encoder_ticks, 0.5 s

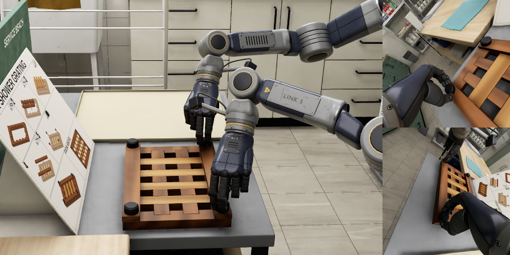R joints 30 60 -62 52 82 -71 -61, 607 -150 930, 0 0 -100, 33 94 0, 21, tips 14 29 124, 23 65 125, 6 66 125, -10 43 56, -22 42 51. L joints 4 55 -52 57 3 -104 99, 606 155 934, 0 1 -100, -37 -93 -1, 23, tips 15 -27 125, 25 -66 126, 6 -65 127, -10 -40 66, -21 -39 60. Torso joints 657. Base. Camera 759 1162 1545, -8 -91 -41, -100 8 2
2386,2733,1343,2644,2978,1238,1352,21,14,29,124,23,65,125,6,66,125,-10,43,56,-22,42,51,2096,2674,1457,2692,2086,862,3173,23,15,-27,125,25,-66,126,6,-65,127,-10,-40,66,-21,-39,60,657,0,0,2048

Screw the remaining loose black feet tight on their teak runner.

2385,2735,1343,2646,2978,1236,1354,5,19,66,106,21,45,118,5,49,118,-10,44,56,-21,41,51,2096,2673,1457,2694,2087,863,3172,5,20,-65,107,20,-42,117,6,-47,117,-10,-40,60,-20,-39,56,657,0,0,2048
